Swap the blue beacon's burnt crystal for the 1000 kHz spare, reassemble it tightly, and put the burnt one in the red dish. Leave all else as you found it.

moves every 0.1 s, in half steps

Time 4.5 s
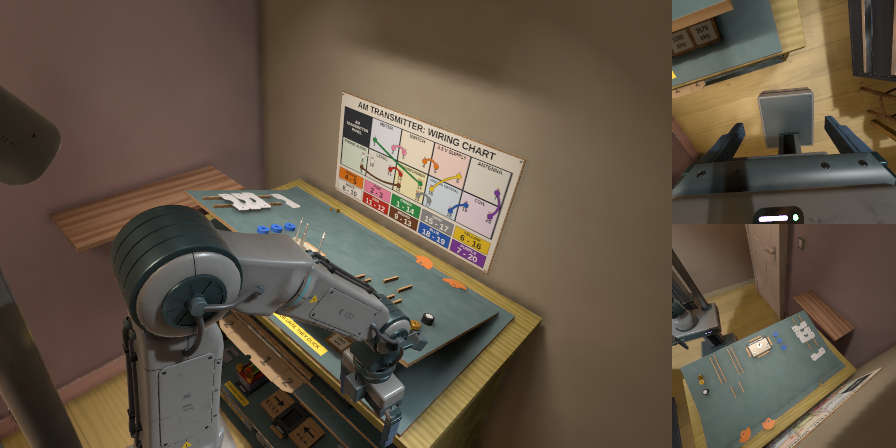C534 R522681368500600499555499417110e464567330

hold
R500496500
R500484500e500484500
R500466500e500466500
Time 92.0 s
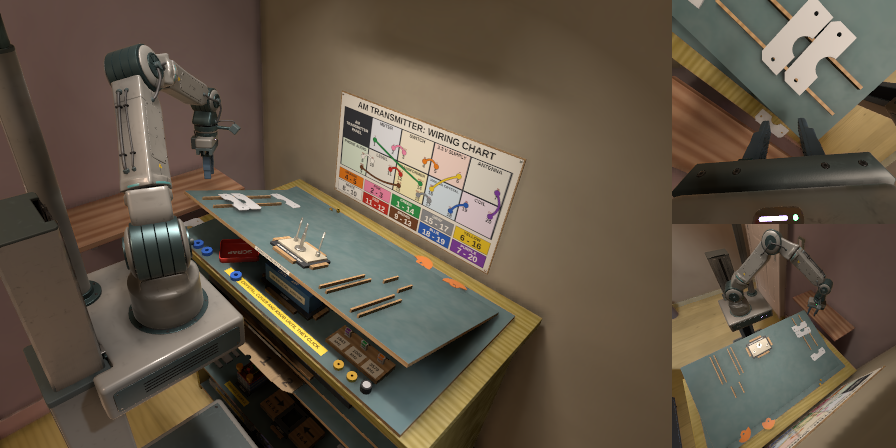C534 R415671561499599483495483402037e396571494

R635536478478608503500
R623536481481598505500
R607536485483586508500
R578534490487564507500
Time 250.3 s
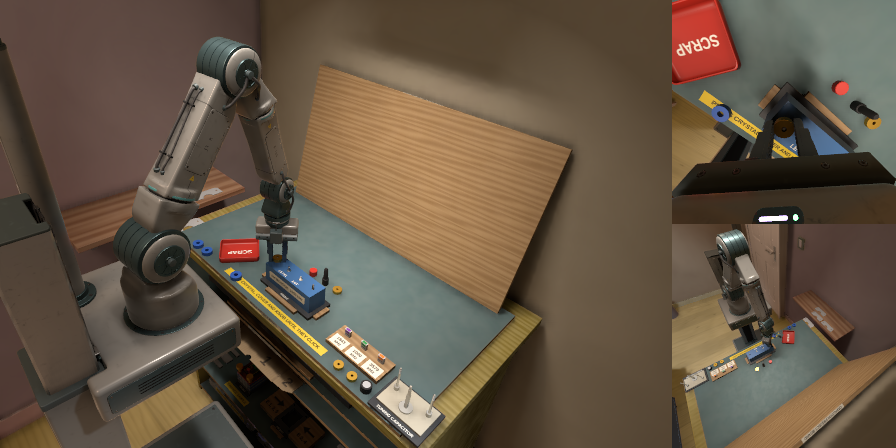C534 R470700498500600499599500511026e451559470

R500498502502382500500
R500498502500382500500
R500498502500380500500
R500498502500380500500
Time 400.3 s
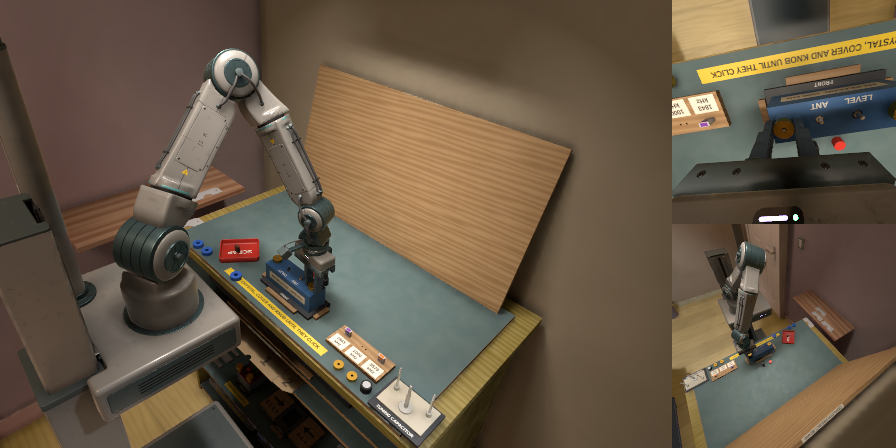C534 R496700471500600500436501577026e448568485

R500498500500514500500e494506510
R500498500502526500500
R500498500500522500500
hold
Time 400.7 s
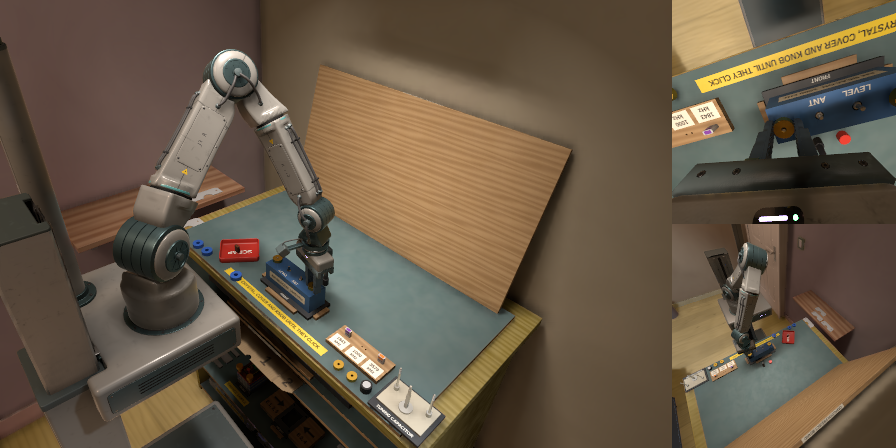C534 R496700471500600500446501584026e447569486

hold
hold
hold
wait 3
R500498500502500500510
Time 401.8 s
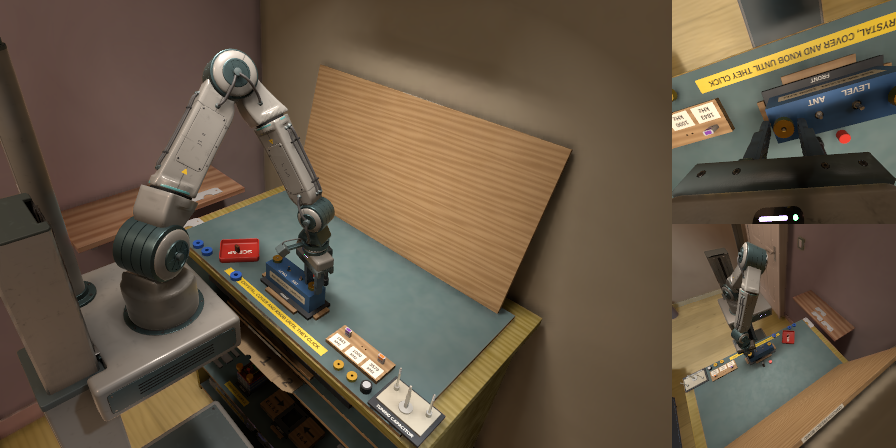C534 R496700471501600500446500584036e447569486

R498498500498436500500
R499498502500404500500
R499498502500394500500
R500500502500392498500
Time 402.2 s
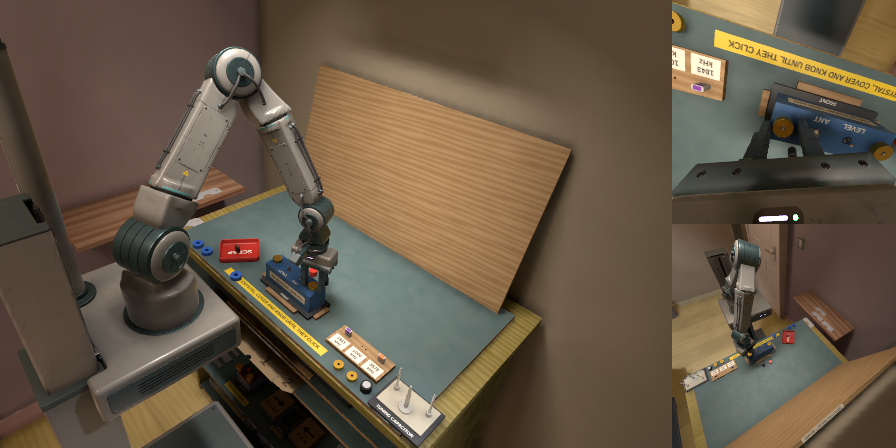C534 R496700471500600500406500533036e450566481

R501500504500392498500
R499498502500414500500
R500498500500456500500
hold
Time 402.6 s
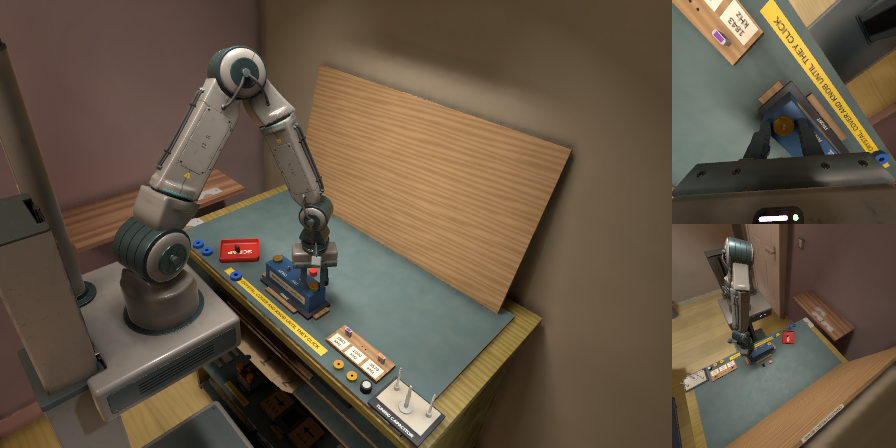C534 R496700472500600500401500485036e453564475

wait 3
R500500500500500500500
R500502500
hold
hold
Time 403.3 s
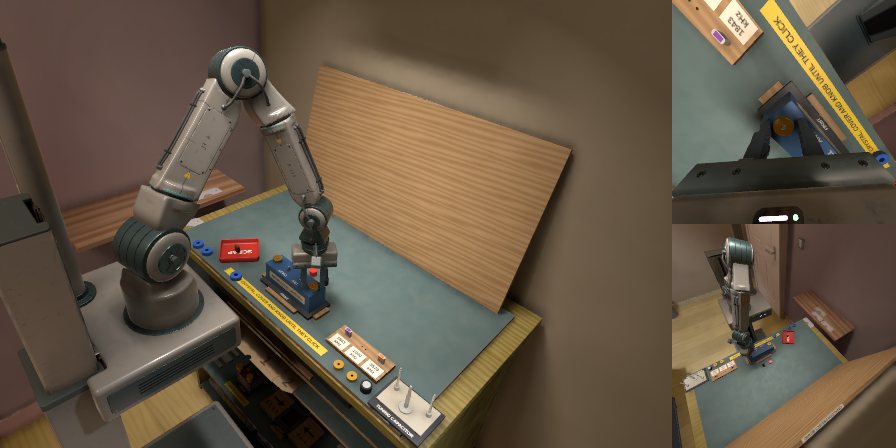C534 R496700472500600500401500485036e453564475

hold
R501498498
R503498495500500500464
hold
hold
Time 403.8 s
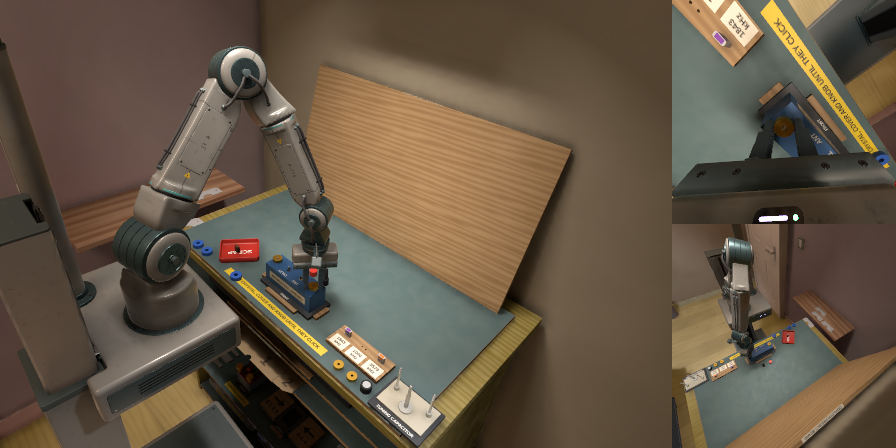C534 R496700471500600500401500485027e453564475

hold
R500500500500506500500
R500500500500530500500
R500500500500554500500
R500500500500546500500
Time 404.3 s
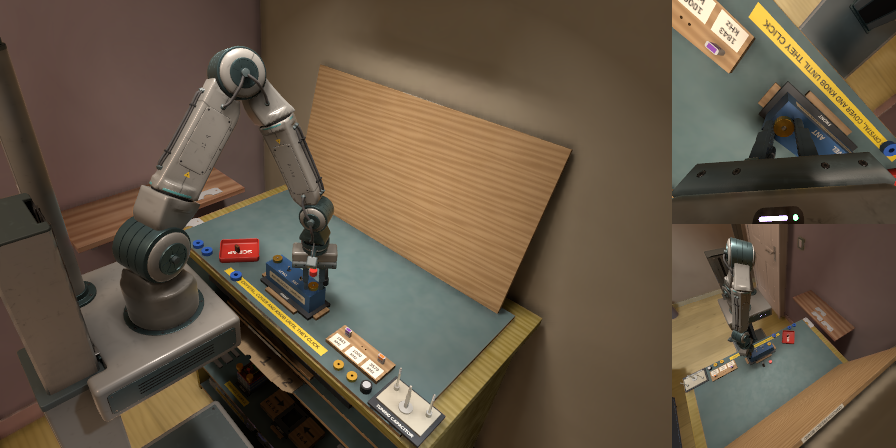C534 R496700471500600500400500503027e452564477

R500500500500522500500
hold
hold
R500500500500502500512
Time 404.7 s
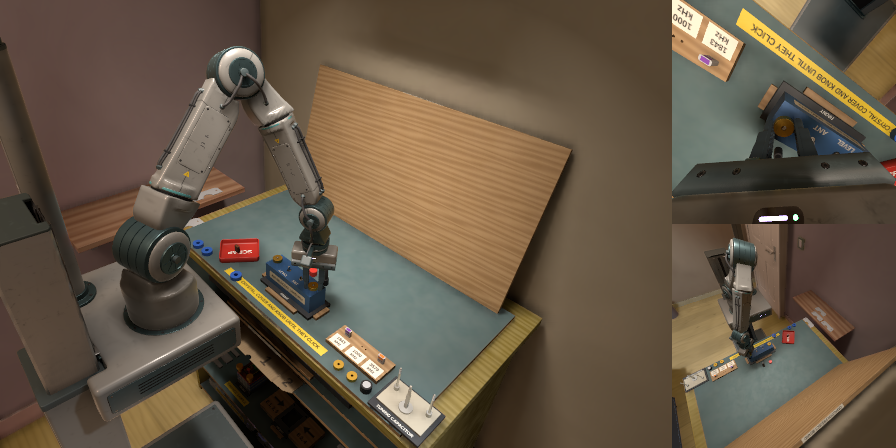C534 R496700471500600500401500512026e452565478

hold
hold
hold
hold
hold
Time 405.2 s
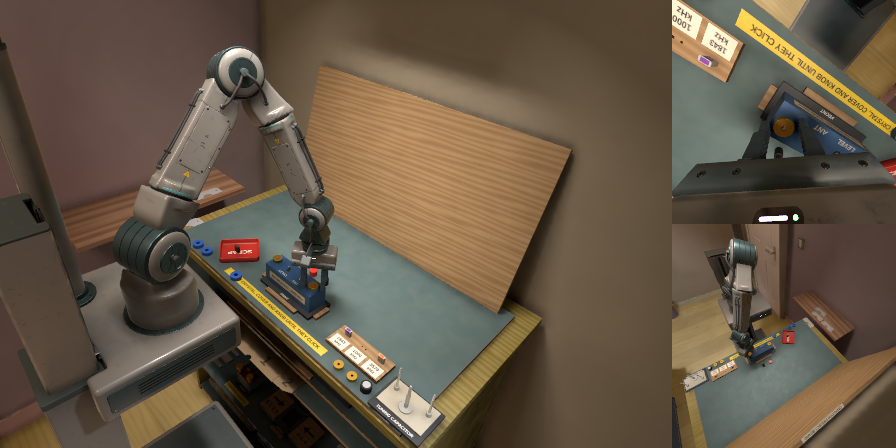C534 R496700471500600500401500513038e452565478

R500474498
R500452500500496500500
R499456502500482500500
R501480506500460500494
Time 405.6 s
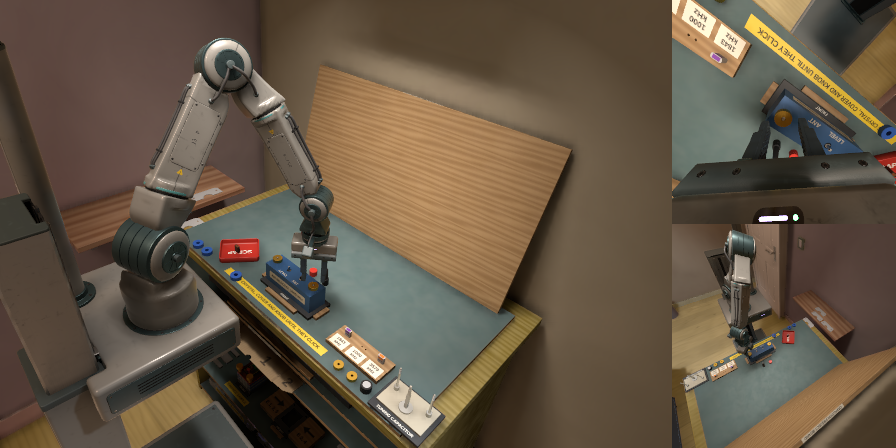C534 R496693471500600500400500504034e447561476

R508496515500424500500
R510498524500392498500
R513498536500376498500
R515498548500374498500
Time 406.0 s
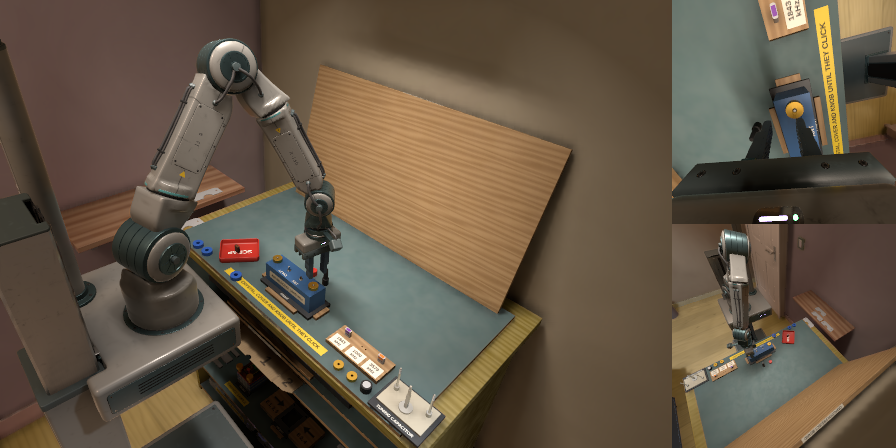C534 R498692477501600500424500435032e449560471

R519500553500376500500
R519500553500376500500
R519500553500374498500
R516502552500374498500
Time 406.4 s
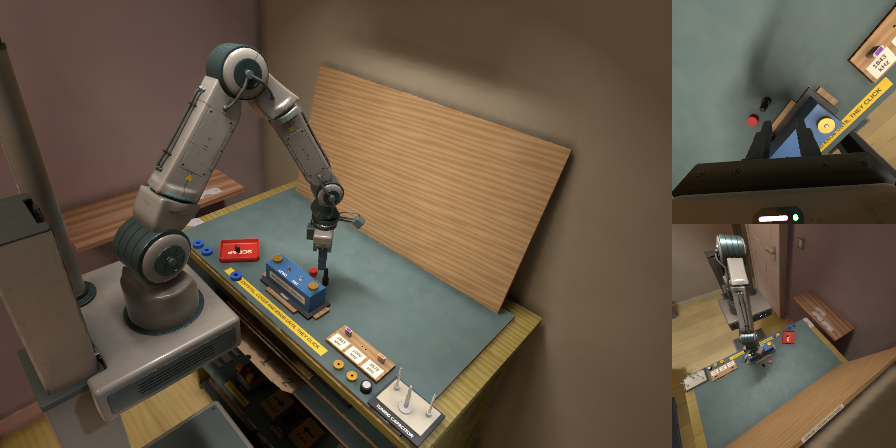C534 R502693488501600500504500400032e454561470

R515510546500374498500
R513522538500378500500
R510542526500392500500
R508556517500414500500
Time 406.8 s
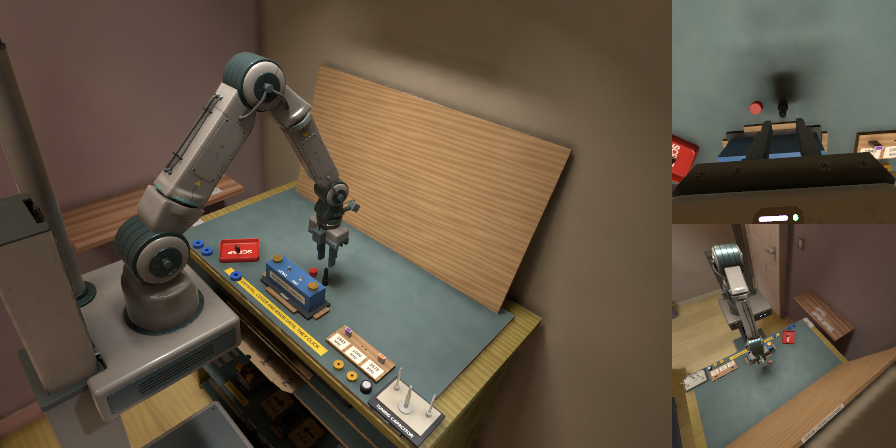C534 R504697495500600500570500428032e463565469

R504542507500450498500
R500516502500480498500
hold
hold
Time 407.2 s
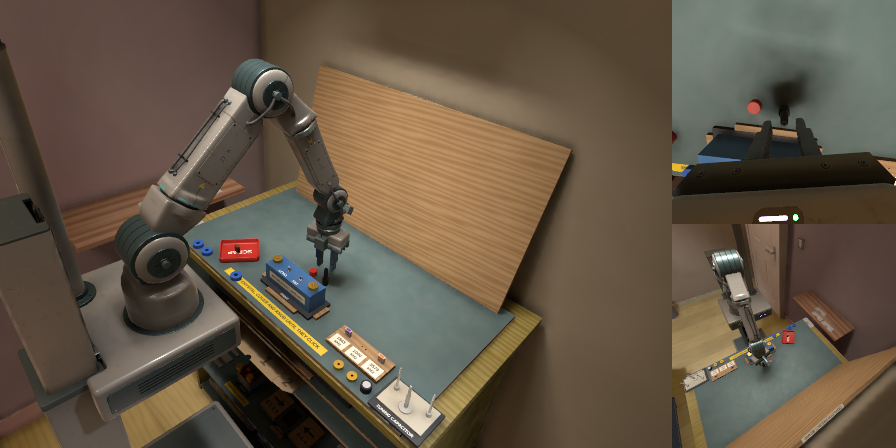C534 R505703496501600500585499447032e467568470

R502532501
R502562501
R502578500500502502500
R502568500
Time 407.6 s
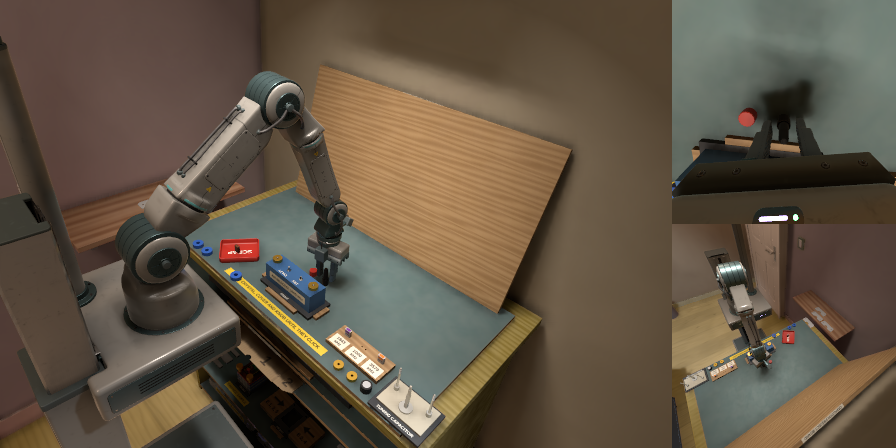C534 R505714496500600500584500446032e472575473

R500540498
R498514500
hold
R500500500500500500468
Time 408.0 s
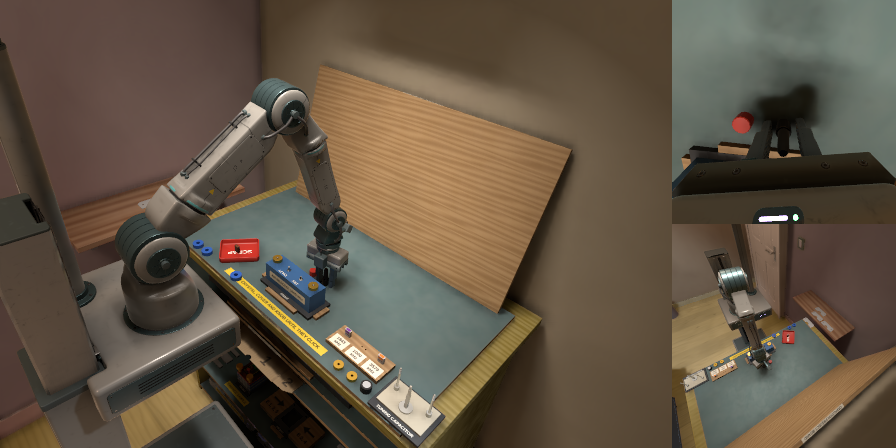C534 R505718496500600500584500446032e475579475

hold
hold
hold
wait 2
R500472500
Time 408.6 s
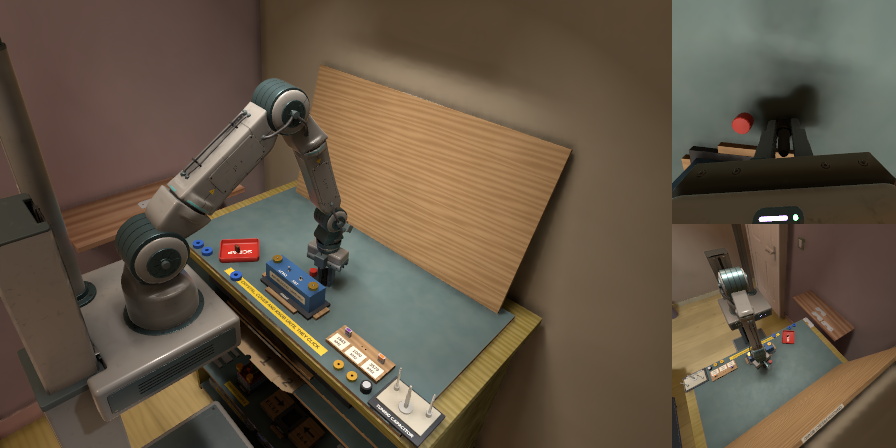C534 R505718496500600500584500446018e475579475

R498442500500496500500
R495410497500474498500
R492402494500446500500
R491418490500416500500
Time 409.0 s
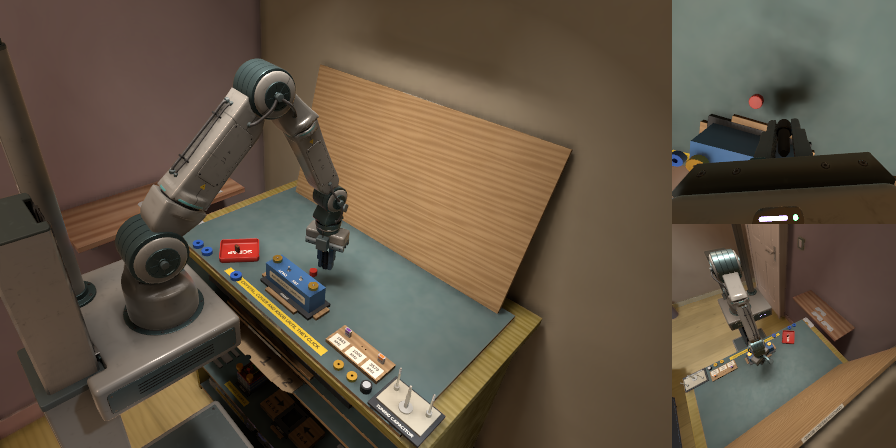C534 R504700496500600500595500469018e468568467

R486446485498398500500
R481474480498388499500
R477490479500386498500e501486463
R471500474500386500500
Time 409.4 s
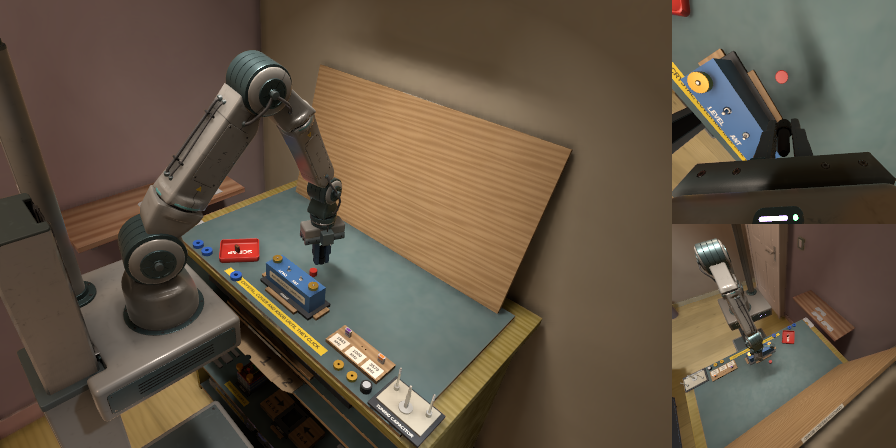C534 R500695492501600500589499546018e466562457

R469502472498388500500
R468502470498388500500
R468500470500388500500
R468500470500386500500
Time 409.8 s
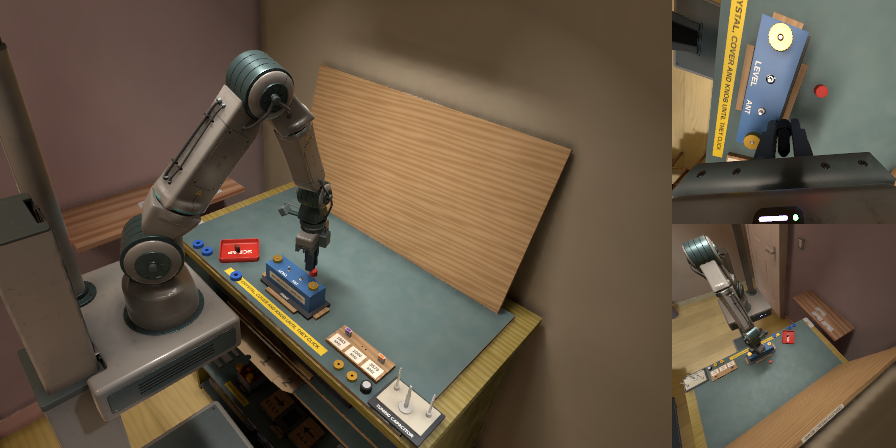C534 R493695486500600500529500596018e468560449

R471500472500386500500
R474500475498388500500
R478500478498388500500
R482502486498392500500
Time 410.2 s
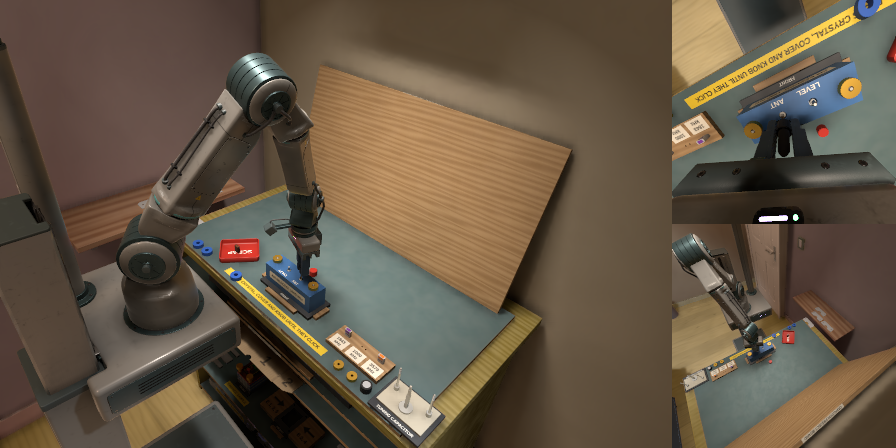C534 R488695481500600500451500587018e470560441

R489502490500402500500
R495508495500436500500
R497514497500470502500
hold
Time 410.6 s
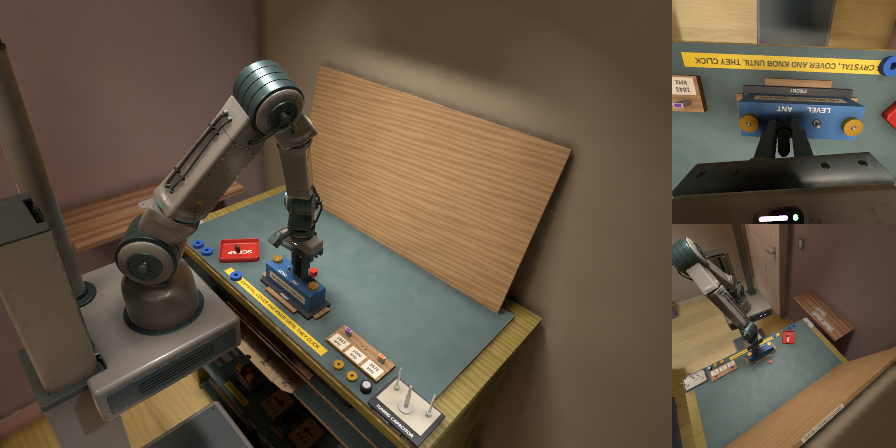C534 R487697480500600500421500561018e473562437

R500504500500498500500
hold
hold
hold
R502502501
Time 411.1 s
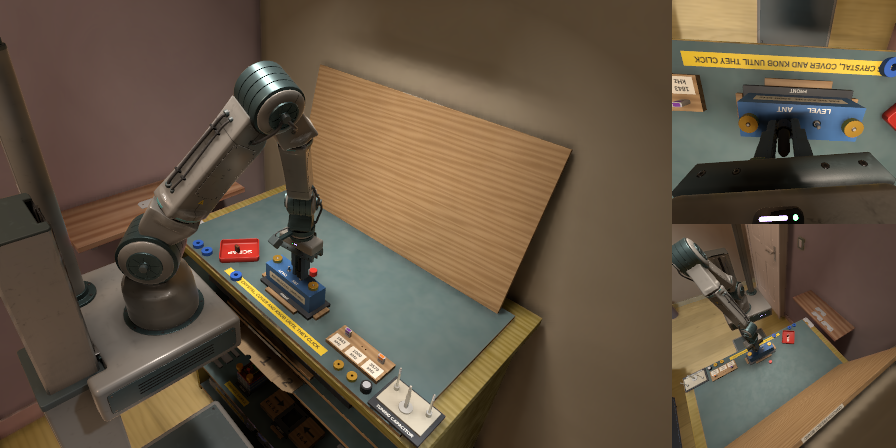C534 R487697480500600500421500561018e474562437

hold
R502504501
R500506500
R500508500
